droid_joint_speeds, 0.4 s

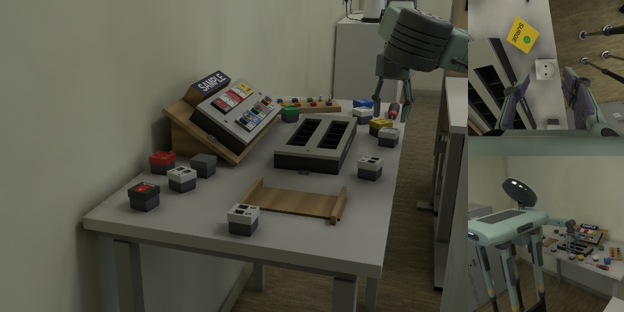R joints -45 103 78 133 73 90 15, 534 -139 90, 1 0 -100, -97 26 -1, 60. Torso joints 619. Base. Camera 528 1223 464, 28 -89 -35, -96 -29 -1

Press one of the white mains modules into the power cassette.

[0.03, 0.00, 0.03, -0.01, 0.02, -0.01, -0.02, 0.50, 0.000, 0.000, 0.000, 0.000]
